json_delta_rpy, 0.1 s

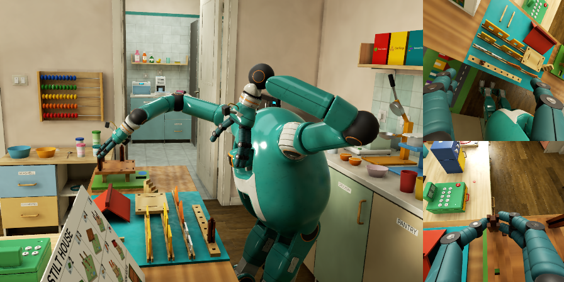R 649 -342 157, 68 -17 -72, -22 -97 2, 14, tips 0 -16 144, 12 15 146, -12 15 146. L 366 318 316, 30 -23 -92, 16 -94 29, 126, tips 0 75 145, 12 -73 147, -12 -73 147. Base. Camera 841 1304 578, -39 -90 -21, -92 39 3

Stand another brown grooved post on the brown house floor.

{"right": {"position": {"x": 0.1, "y": 0.1, "z": -2.5}, "grip": 0.00}}
